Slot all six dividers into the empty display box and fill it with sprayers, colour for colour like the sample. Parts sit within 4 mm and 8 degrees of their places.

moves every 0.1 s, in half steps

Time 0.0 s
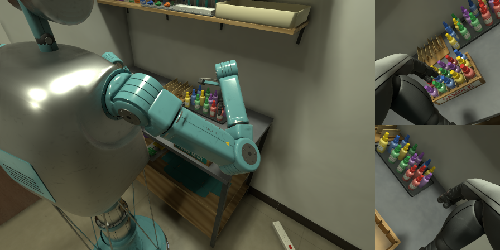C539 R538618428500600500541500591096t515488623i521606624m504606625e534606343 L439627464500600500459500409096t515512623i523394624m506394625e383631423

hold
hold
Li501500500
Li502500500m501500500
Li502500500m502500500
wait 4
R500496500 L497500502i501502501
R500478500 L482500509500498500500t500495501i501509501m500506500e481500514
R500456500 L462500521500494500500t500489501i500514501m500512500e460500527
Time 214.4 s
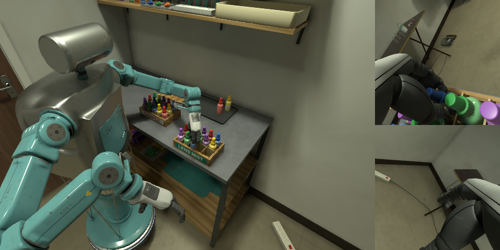C539 R480642322500600500599500486096t515488623i521606624m504606625e399623289 L508669429502600497477504597015t515468624i524438625m506438625e468641513

hold
Lt500491497i499505498m500505498
L500498500t500499500i500501500m500501500
L500496500t500501500i500499500m500499500
L500492500t500501500i500498500m500498500
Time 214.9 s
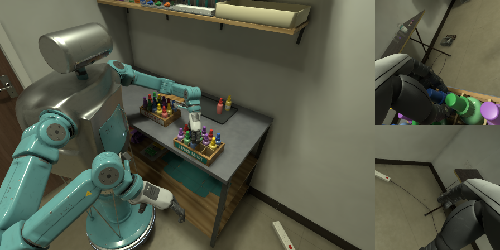C539 R480642322500600500599500486096t515488623i521606624m504606625e399623289 L508669429502600497477504597019t514470624i525437625m506436626e468640513

L500472500t500501500i500497500m500498500
L501448502t500502500i500497500m500497500
L507434512500498500500t500503500i500497500m500497500
L517434527500492500500
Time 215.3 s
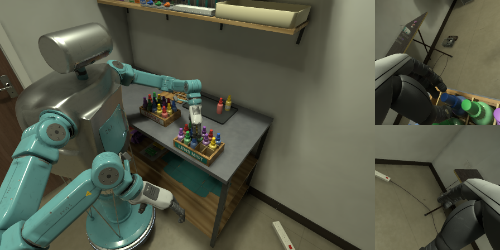C539 R480642322500600500599500486096t515488623i521606624m504606625e399623289 L509658431502600497476504597025t514472624i525433625m506433626e470637513

L538448561500478500500t501502500
L560466592500464500500i499499500
L571486614501450502500
L573496617501442502500
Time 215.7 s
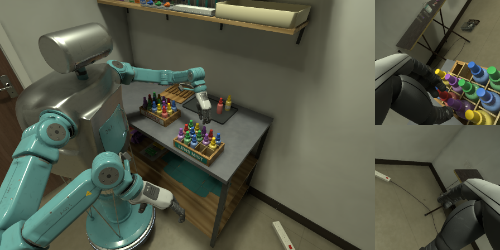C539 R480642323500600500599500486096t515488623i521606624m504606625e399623289 L521652451502600497449503586026t515474624i524432625m506432626e467631522

L573500617501436502500
L574500616503432501500
L574500616503428501500
L574500616501426502500
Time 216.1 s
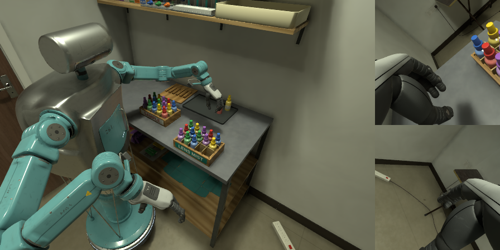C539 R480642322500600500599500486096t515488623i521606624m504606625e399622289 L537652475502600499414502551027t515474624i524432625m506432626e462628530

L573500617500426500500
L573500617502426499500e506482501
L574500616503428501500
L575500613501432502500
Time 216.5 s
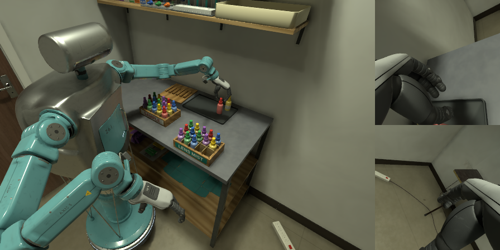C539 R480642322500600500599500486096t515488623i521606624m504606625e399622289 L552652500500600500400500501027t515474624i524432625m506432626e463625530

L575504613500438500500
L573506615500444500500
L567518604502454499500
L555530586502466499500
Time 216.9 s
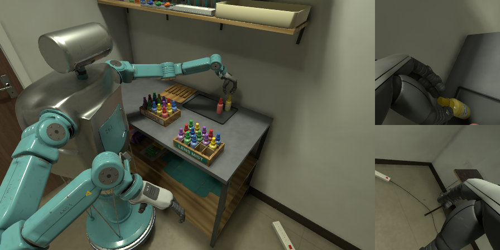C539 R480642323500600500599500486096t515488623i521606624m504606625e399622289 L566654524500600499407500464027t515474624i524432625m506432626e471621522

L534534552503482501500
L516530523
L508518505503498498500
hold
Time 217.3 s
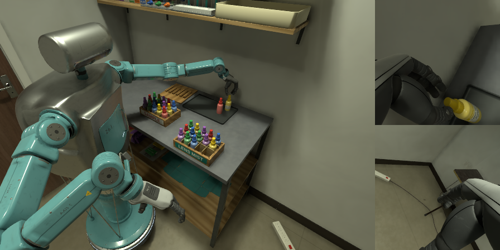C539 R480642323500600500599500486096t515488623i521606624m504606625e399622289 L569659529500600500409500458027t515474624i524432625m506432626e475619517

hold
L501500497500502500500
L500500500
hold
hold
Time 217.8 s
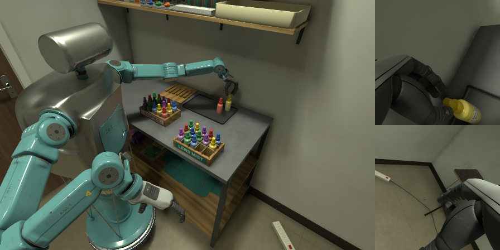C539 R480642322500600500599500486096t515488623i521606624m504606625e399622289 L569659529500600500409500459027t515474624i524432625m506432626e475619517

L500526500
L500552500
L500558500
L500542500
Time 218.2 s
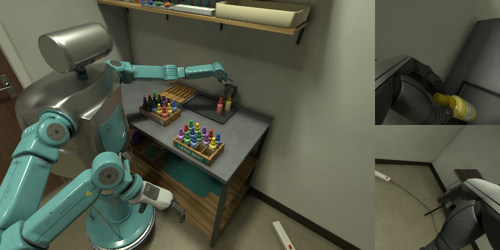C539 R480642323500600500599500486096t515488623i521606624m504606625e399622289 L569667529500600500409500459027t515474624i524432625m506432626e474623516

L500522500
hold
hold
hold
L500500500t500495500i500505500m500505500
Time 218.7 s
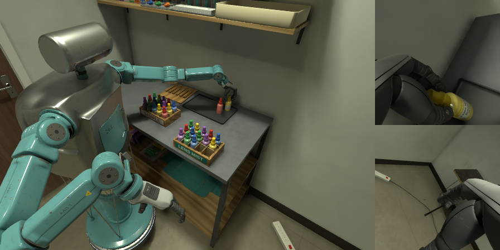C539 R480642322500600500599500486096t515488623i521606624m504606625e399622289 L569670529500600500409500459026t515474624i524432625m506432626e474624515

L500502500
Lt500495500i500505500m500506500
Lt500501500i500505500m500505500
Lt500496499i500502499m500502499
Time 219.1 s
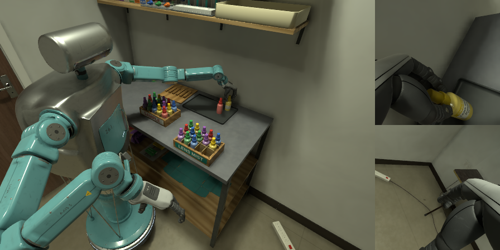C539 R480642322500600500599500486096t515488623i521606624m504606625e399622289 L569670529500600500409500459019t515472625i524438626m506438626e474624515

Lt501487496i499505498m500505497
Lt502478493i499507497m500507496
L500496500t502478492i499509497m500509496
L500476500i498510497m500510496
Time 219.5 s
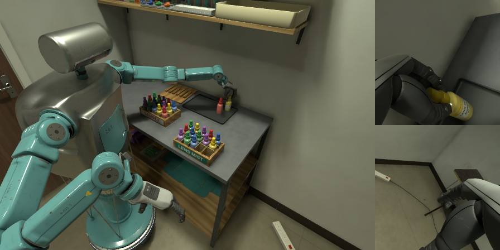C539 R480642322500600500599500486096t515488623i521606624m504606625e399622289 L569670529500600500409500459015t515468624i524438625m506438625e474624515

L499450498
L496420493500502500500t502480493
L489400483500504500500e498464523
L480398460500512500500
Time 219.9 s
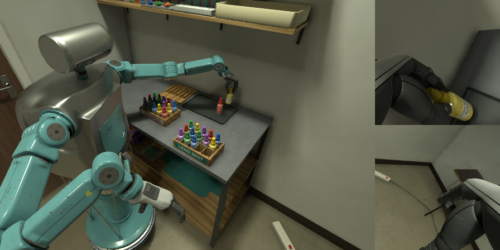C539 R480642322500600500599500486096t515488623i521606624m504606625e399622289 L568652526501600500408501461016t516468624i523437625m506438625e474619518

L467410438500520500500
L457428416500530500500
L449446400500540500500
L445466388500552500500
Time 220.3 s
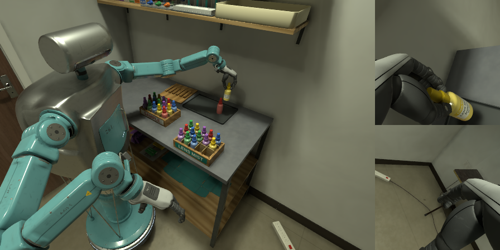C539 R480642322500600500599500486096t515488623i521606624m504606625e399622289 L559639508501600501401501484016t516468624i523437625m506438625e471618524

L441480386500558500500
L442490383498564501500
L442496383498568501500e497510502
L441500381497570499500
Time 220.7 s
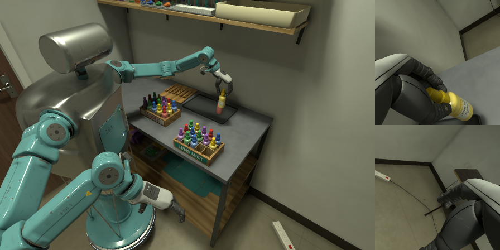C539 R480642322500600500599500486096t515488623i521606624m504606625e399623289 L547636483502600500405502530016t516468624i523437625m506438625e469621526

L442500383497570499500
L442500383497570499500
L441502381497570499500
L441502381497568499500
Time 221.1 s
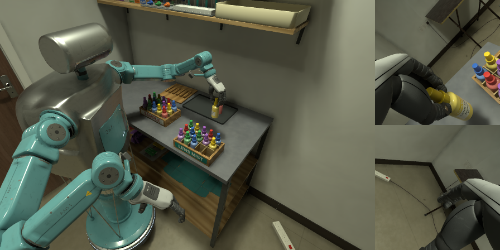C539 R480642322500600500599500486096t515488623i521606624m504606625e399623289 L535637459503600498431503572016t516468624i523437625m506438625e471623521

L442500383498564501500
L443500382498560501500
L443502385498554501500
L447502396497542499500
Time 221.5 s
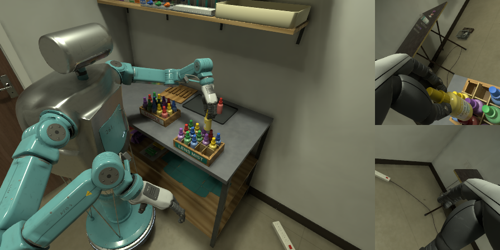C539 R480642322500600500599500486096t515488623i521606624m504606625e399623289 L523637434502600497466504594016t516468624i523437625m506438625e477625509

L455502412497532499500
L469502439500520500500
L482504464500510500500
L492504484
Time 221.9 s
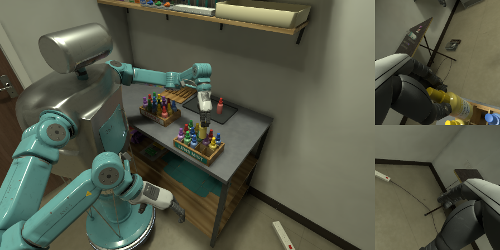C539 R480642322500600500599500486096t515488623i521606624m504606625e399623289 L517638423502600496479504598016t516468624i523437625m506438625e480626500

hold
hold
hold
L501518502
L501540502
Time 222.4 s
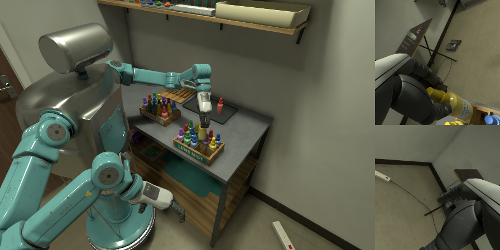C539 R480642322500600500599500486096t515488623i521606624m504606625e399623289 L517639423502600496479504598016t516468624i523437625m506438625e479627500

L501562502499500503500
L498570501
L498562501
L500548500
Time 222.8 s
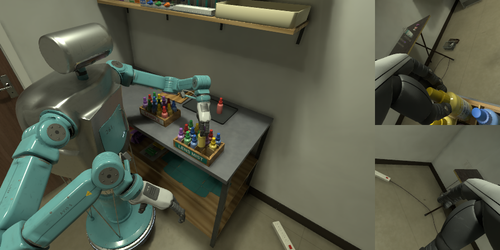C539 R480642322500600500599500486096t515488623i521606624m504606625e399623289 L517652423500600496479504598016t516468624i523437625m506438625e476634502

L500544500e491514508
L500548500
L500552500
L500554500
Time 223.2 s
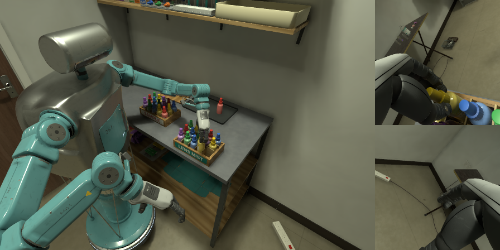C539 R480642322500600500599500486096t515488623i521606624m504606625e399623289 L517662423500600496479504598016t516468624i523437625m506438625e474638503

L500544500
L500528500
L500514500t501481493m499511495
hold
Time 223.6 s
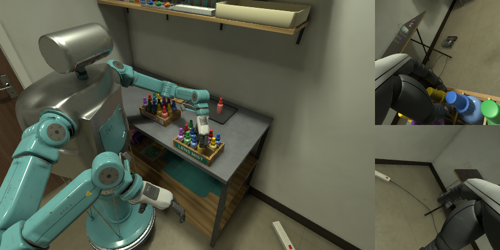C539 R480642322500600500599500486096t515488623i521606624m504606625e399623289 L517669423501600496479504598016t516468624i523437625m506438625e472641503

hold
L500500500t501485496i499508498m500508497
L500498500t500495499i500503499m500503499
Lt500501500i500499500m500499500
L500494500t500501500m500499500
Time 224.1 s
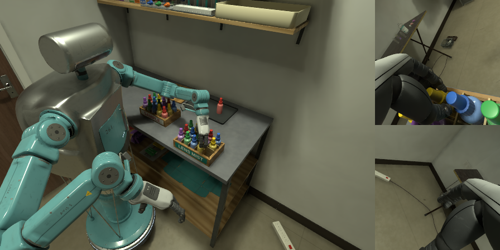C539 R480642322500600500599500486096t515488623i521606624m504606625e399623289 L517669423500600496479504598019t515470624i524436625m506437626e472641503

L500474500t500501500i500498500m500498500
L501454502t500502500i500498500m500498500
L503438508t500503500i500497500m500497500
L507434519500496500500m500497500
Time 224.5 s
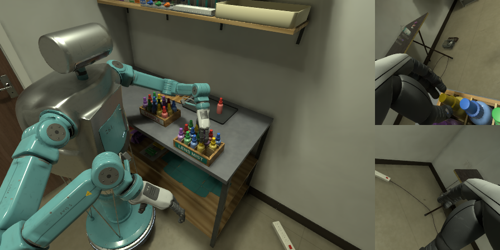C539 R480642322500600500599500486096t515488623i521606624m504606625e399623289 L517659424501600496478504598024t515472624i524433625m506434626e474637503

L520444551500484500500
L534462585501472502500t500501500
L543480607503462501500t500501500
L546492615503454501500
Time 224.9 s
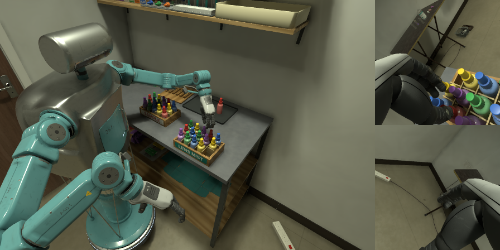C539 R480642323500600500599500486096t515488623i521606624m504606625e399623289 L524652442501600497457503590026t515474624i524433626m506432626e472633513

L545498618500448500500
L546500620501442502500
L548500619503438501500
L548502616503438501500
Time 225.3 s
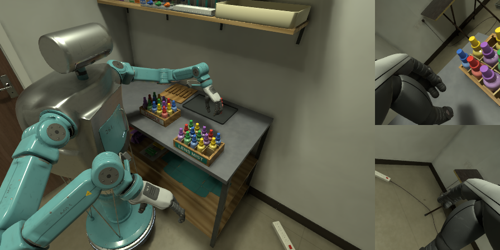C539 R480642323500600500599500486096t515488623i521606624m504606625e399623289 L534651467502600498424502565027t515474624i524433626m506432626e465631526

L547500617503438501500
L547500617501438502500
L548500619501438502500e484480524
L548502619501442502500
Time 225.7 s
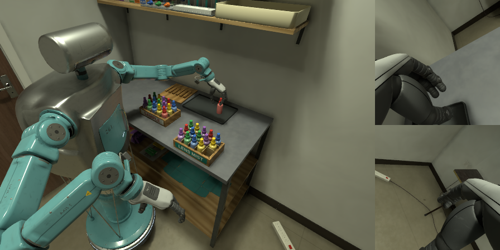C539 R480642322500600500599500486096t515488623i521606624m504606625e399622289 L544651492500600499403501525027t515474624i524432626m506432626e461628532

L547504617503448501500
L545510614503454501500
L541520600502464499500
L532530579500474500500
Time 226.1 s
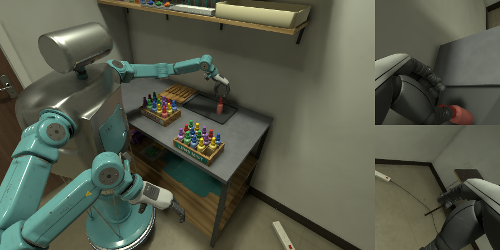C539 R480642322500600500599500486096t515488623i521606624m504606625e399622289 L552654515500600499400500494027t515474624i524432626m506432626e460626533

L520532547500486500500
L508526521
L503516505
hold
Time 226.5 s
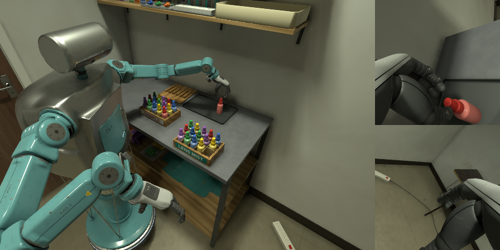C539 R480642322500600500599500486096t515488623i521606624m504606625e399622289 L554659520500600499400500490027t515474624i524432626m506432626e461627532

hold
L499500498
hold
L498516501
L497542499
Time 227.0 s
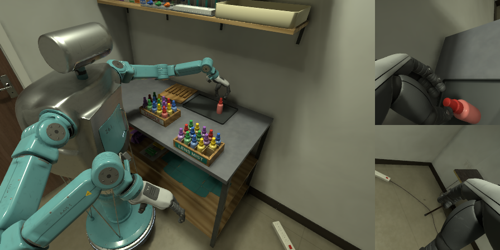C539 R480642322500600500599500486096t515488623i521606624m504606625e399622289 L554660519500600500400500490027t515474624i524432626m506432626e460627533

L497556499503500501500
L498548501
L500530500
L500514500
